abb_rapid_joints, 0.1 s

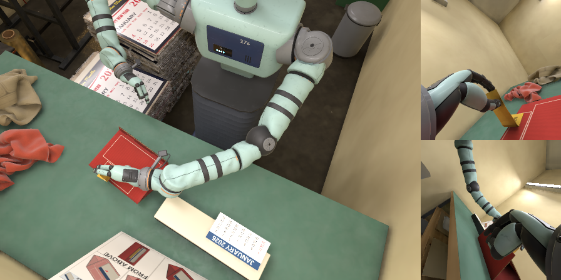R joints -31 94 1 133 20 32 18, 329 -237 75, 43 56 -71, 29 66 69, 0, tips 18 37 67, 17 47 106, 4 28 70. L joints 74 8 -40 50 128 -35 -44, 612 -189 137, 5 -78 -62, -43 54 -72, 24, tips 12 -27 105, 18 -63 104, 9 -66 105. Torso joints 221. Base. Camera 749 175 904, -41 -15 -90, -40 92 2
T_ROB_R: MoveAbsJ [-30.7,93.7,0.6,133.1,19.8,31.9,17.8], vmax, fine, tool0;
T_ROB_R: g_MoveTo 0.0;
T_ROB_R: Set_thumb [17.7,37.2,67.3];
T_ROB_R: Set_index [17.4,47.2,105.7];
T_ROB_R: Set_middle [4.4,28.0,69.8];
T_ROB_L: MoveAbsJ [73.6,7.7,-40.1,50.1,128.1,-35.2,-44.2], vmax, fine, tool0;
T_ROB_L: g_MoveTo 24.2;
T_ROB_L: Set_thumb [11.9,-27.3,104.8];
T_ROB_L: Set_index [17.6,-62.6,104.4];
T_ROB_L: Set_middle [9.2,-65.7,105.2];
Set_torso [221.4];
Set_base [0.0,0.0,0.0];

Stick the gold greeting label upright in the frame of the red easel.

T_ROB_R: Set_thumb [17.6,37.2,67.3];
T_ROB_R: Set_middle [4.7,27.8,70.1];
T_ROB_L: MoveAbsJ [73.7,7.4,-39.8,49.4,128.3,-35.6,-44.7], vmax, fine, tool0;
T_ROB_L: g_MoveTo 24.5;
T_ROB_L: Set_thumb [11.9,-27.6,104.7];
T_ROB_L: Set_index [15.5,-65.0,104.4];
T_ROB_L: Set_middle [10.9,-64.6,105.3];
